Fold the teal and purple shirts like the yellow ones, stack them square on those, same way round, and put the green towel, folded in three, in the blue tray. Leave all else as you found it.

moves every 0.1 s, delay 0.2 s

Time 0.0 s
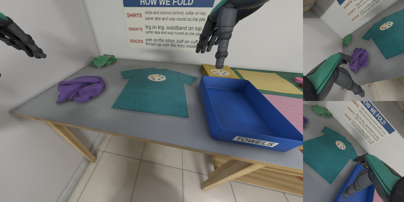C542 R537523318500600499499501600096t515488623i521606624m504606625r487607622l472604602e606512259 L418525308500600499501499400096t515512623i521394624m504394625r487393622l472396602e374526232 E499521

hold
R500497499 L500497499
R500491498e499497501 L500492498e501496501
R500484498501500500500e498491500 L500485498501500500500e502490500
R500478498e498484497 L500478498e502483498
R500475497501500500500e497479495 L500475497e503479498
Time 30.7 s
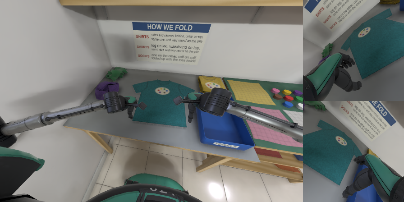C548 R543602320500600502513498599096t515488623i521606624m504606625r487607622l472604602e613559249 L471615330500600500485500401060t515491624i521416626m504416626r488415622l473413609e388562272 E509543

hold
hold
R500500500
Rt500502501i500498501m500498500r500498500l500499501 Lt500497501i500502500m500503500r500502500l500502500
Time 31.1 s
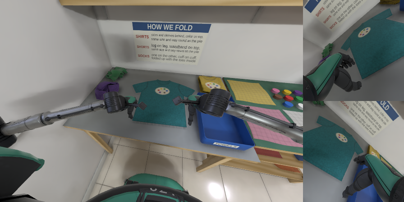C548 R543603319500600500515500599096t515488623i521606624m504606625r487607622l472604602e613559250 L471615330500600500485500401060t515491624i521416626m504416626r488415622l473413609e388562272 E509543

R500503501t500507501i500493501m500492500r500492500l500495503 L501501500t500491501i500507500m500508500r500508500l500507500
R500506501t500511501i500489501m500488500r500488500l500492504 L501503501t500498500i500503500m500504500r500506500l500505500
R500510501t500512500i500487500m500488500r500488500l500492504 L501505501t500492499i500503500m500502499r500506500l500505500
R500513502t500512500i500489500m500488500r500488500l501492504 L501506502t500500499i500502500m500502500r500501500l499500500
R501515502t500512500i500488500m500488500r500488500l501493503 L501506502t500496500i500505500m500505500r500505500l500504500
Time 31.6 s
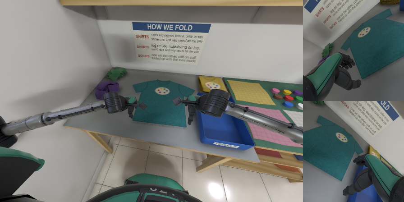C548 R543604319500600500515500599084t515497624i521596626m504597625r488597622l472598606e613560250 L471616330500600500485500401050t515486625i521420626m504421626r488421622l473419609e389562272 E509543

R501516503t500514500i500488500m500488500r500488500l501490502 L501506502t500497500i500505500l500504500
R501516502t500513500i500488500m500488500r500488500l500488501 L501506502t500495500m500501500
R500516502501500501500t500506500i500494500m500493500r500493500 L502507501t501482497i500509499m500504499
R500515502t500506500i500497500m500498500r500494500l499492500 L502507501t500501500i500501500m500501500
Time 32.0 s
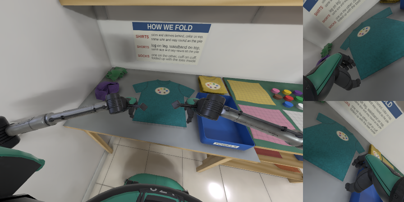C548 R543610320500600500514500599054t515512624i521581625m504582625r488582622l473587609e612562249 L471618331500600500485500401041t516481624i521425626m504425625r488426622l473423609e389564272 E509543

R500515503t500498500i500498500m500499500r500499500l499500500 L502507502t499503501
R500515502t500503500i500497500m500496500r500497500l500496500 L501507502i500497500
R501515502t500507499i500495499m500497499 L501508502
R501515502t501519496i500490498m500495498e498502501 L501509501
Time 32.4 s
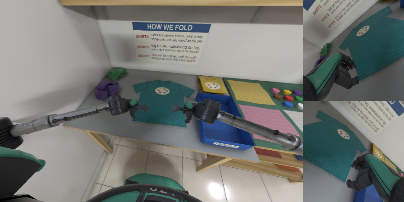C548 R543617321500600500515500599044t515517624i521576625m504577625r488576622l472579609e611564248 L472621332500600500485500401037t515478624i521427625m504426625r488426622l473424609e390565273 E509543

R501516502500501500500t500501500i500499500m500499500 L501510502
R500515502i500503501 L501511502
R500516502i500505501 L501512502
R500515502 L500513502
